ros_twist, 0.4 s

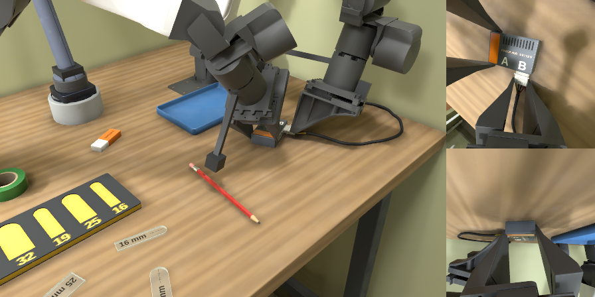R 346 180 820, -14 64 -75, -91 -37 -15, 45. L 365 248 819, -3 -40 -92, -36 86 -37, 21. Camera 765 -277 1205, -63 55 -55, 67 74 -3

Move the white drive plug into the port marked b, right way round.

right_twist: {linear: {x: 0.000, y: -0.002, z: -0.001}, angular: {x: -0.02, y: 0.03, z: -0.06}}
right_gripper: {position: 0.035}
left_twist: {linear: {x: -0.006, y: 0.002, z: 0.004}, angular: {x: 0.05, y: 0.03, z: 0.24}}
left_gripper: {position: 0.011}
